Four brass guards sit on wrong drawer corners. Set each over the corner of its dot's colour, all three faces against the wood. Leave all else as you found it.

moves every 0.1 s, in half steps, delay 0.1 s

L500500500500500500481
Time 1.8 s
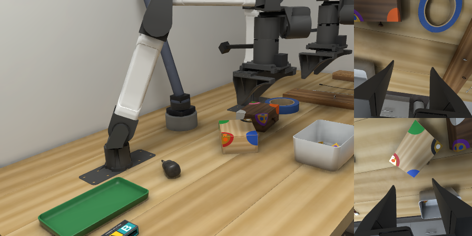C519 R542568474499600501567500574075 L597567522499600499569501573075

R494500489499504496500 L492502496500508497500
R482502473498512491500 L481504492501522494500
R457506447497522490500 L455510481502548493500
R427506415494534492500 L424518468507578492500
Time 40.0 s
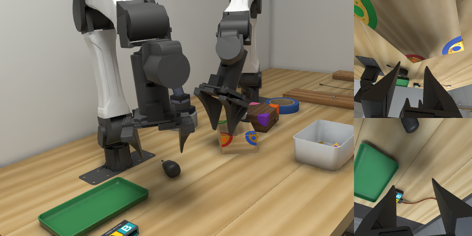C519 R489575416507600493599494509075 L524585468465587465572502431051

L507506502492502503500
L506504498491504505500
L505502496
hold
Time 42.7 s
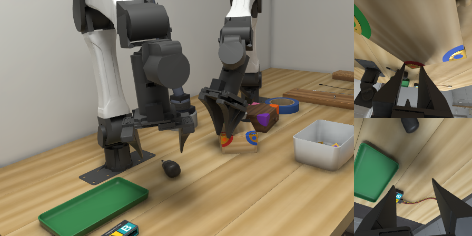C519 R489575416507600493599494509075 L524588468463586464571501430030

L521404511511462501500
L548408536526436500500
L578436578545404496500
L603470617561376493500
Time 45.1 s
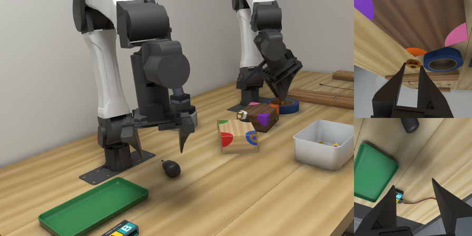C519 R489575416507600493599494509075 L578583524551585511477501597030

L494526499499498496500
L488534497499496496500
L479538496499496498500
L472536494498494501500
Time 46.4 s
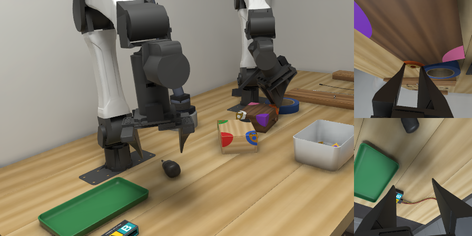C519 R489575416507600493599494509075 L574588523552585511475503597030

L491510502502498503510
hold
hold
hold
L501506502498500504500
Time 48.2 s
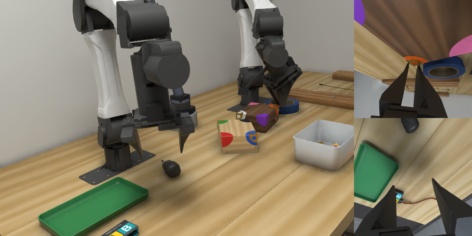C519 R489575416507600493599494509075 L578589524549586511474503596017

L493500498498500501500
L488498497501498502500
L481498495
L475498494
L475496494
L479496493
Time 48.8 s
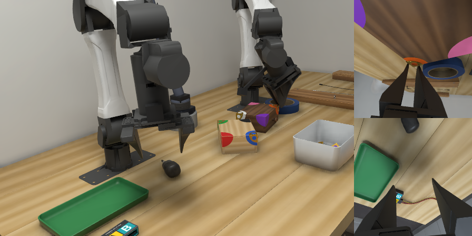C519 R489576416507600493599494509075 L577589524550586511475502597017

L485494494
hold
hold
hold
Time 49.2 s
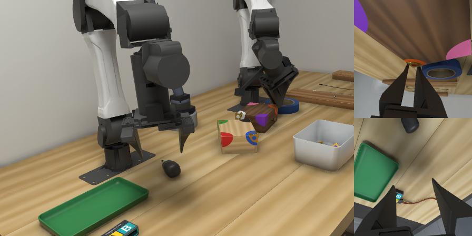C519 R489576416507600493599494509075 L575589524550586512474502596017

L499488496500500503533
L506474498497502502540
L513448500494502499540
L518420501489502496527
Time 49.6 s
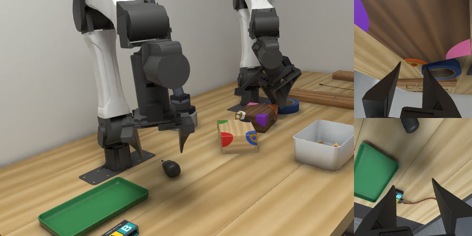C519 R489576416507600493599494509075 L575588524550586512474502596059

L517390499479500493500
L514372502471500489500
L512380506472500486500
L509402511477500487500
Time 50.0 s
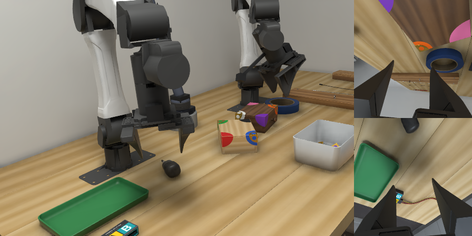C519 R489576416507600493599494509075 L577574521551586500474515595075

L508434514484498489500
hold
hold
hold
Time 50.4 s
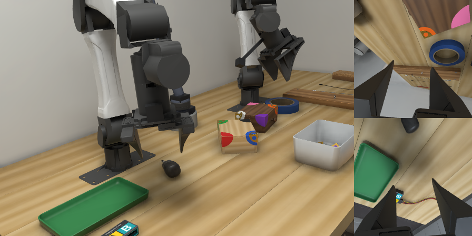C519 R489576416507600493599494509075 L577568523554584496474521594075

hold
hold
hold
hold
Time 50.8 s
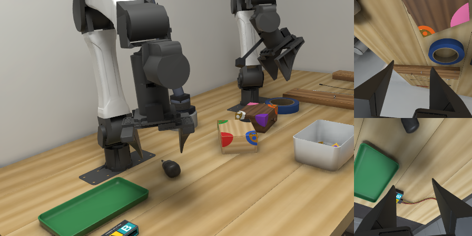C519 R489576416507600493599494509075 L577568523554584496474521594075

hold
hold
hold
hold
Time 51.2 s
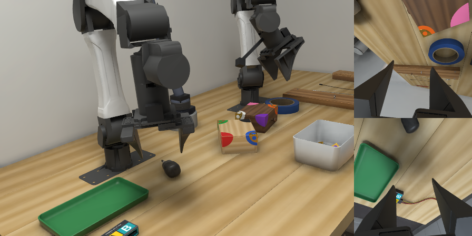C519 R489576416507600493599494509075 L577568523554584496474521594075

done
